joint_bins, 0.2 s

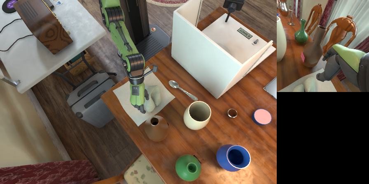R joints 44 24 54 -61 43, 693 -443 148, 19 8 -98, 63 -77 6, 34, tips 15 13 124, 15 80 125, 6 43 74, -10 40 66. Torso joints 741. Camera 951 -541 983, -37 12 -92, 61 78 -14

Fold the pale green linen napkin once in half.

148 121 108 107 109 89 128 128 128 128 128 128 128 128 128 128 128 128 128
